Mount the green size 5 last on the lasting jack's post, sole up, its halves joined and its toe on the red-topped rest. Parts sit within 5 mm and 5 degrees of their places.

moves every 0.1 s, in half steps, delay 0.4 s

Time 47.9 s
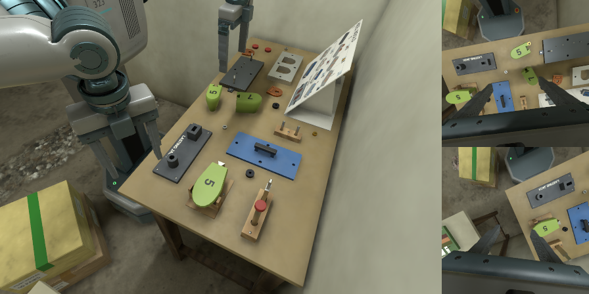C551 R462608322499600499588501547085e383534294 L513606430500600499546500589128e542555508

R627524509501548498492
R629524510499548497500 L499498506
R627524509499548497492
R628524512499548497500e622510550
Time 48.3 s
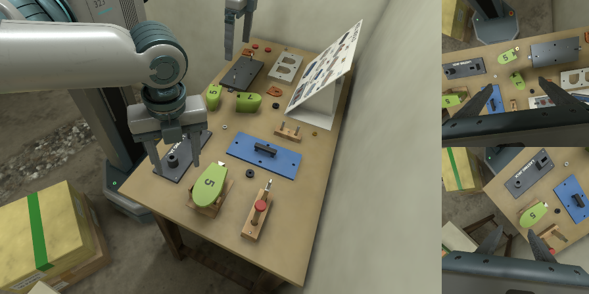C551 R484613324499600500598501522070e404529298 L516606443500600499546500589128e540556523

R628524512499548497493e621514557
R628524512499548497500e619520562
R626522511499548497495e616530565
R616524509499544497500e608536564
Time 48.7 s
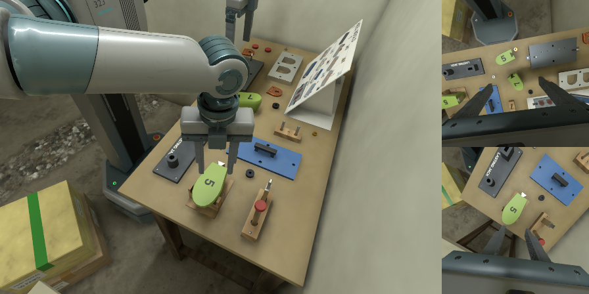C551 R505618326499600500600501495054e425530305 L517606444500600500546500589128e540556523

R602528507499540497500 L497498501
R572534505499528497500
R542536503499518497500
R518526499
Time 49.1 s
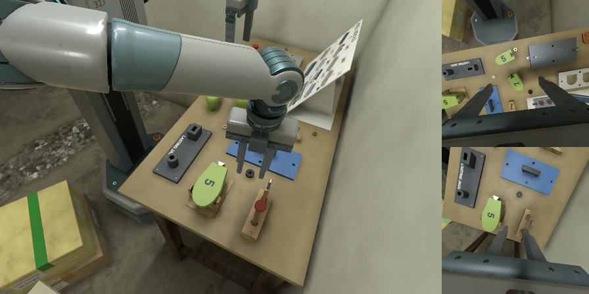C551 R526622328499600500595501468042e444534315 L517606444500600500546500589128e540556523

R504512500499502497497
R499502497499500497497
hold
hold
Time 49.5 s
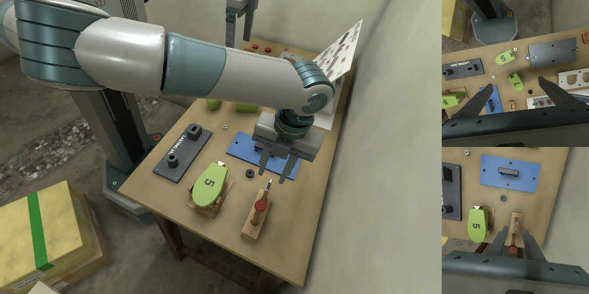C551 R535629329499600500590501456042e453540321 L517606444500600500546500589128e540556523

hold
hold
hold
R497496501
